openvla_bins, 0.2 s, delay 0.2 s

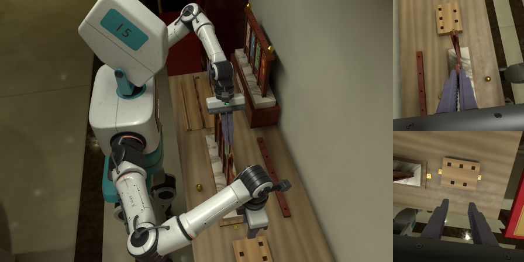R 157 286 974, 5 65 76, 15 75 -65, 40. L 117 34 1198, 11 91 40, -99 15 -5, 5. Base. Camera 2029, -6 -65 -76

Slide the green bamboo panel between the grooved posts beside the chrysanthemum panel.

128 128 128 128 128 128 79 130 145 148 128 128 128 0 128 128 128
